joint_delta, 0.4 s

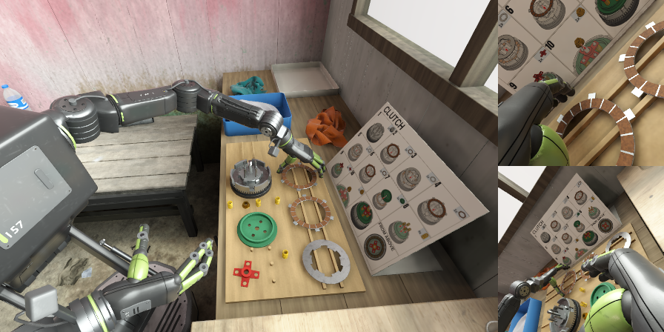R joints 34 23 -24 123 65 -62 87, 431 28 1077, -19 97 -11, 96 16 -24, 96, tips 15 -12 123, 21 106 124, 4 106 125, -13 107 122, -28 104 102. L joints 69 63 -78 69 70 -44 21, 590 492 838, 1 1 -100, -99 -16 -2, 96, tips 15 25 115, 22 -120 115, 4 -120 117, -13 -121 113, -28 -117 92. Torso joints 382. Base. Camera 648 -151 1477, -26 68 -69, 95 32 -4

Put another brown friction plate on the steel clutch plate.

R500500500501500500500500 L482492498491495520504500t500501500i500500500m500500500r500500500l500500500 B500500500
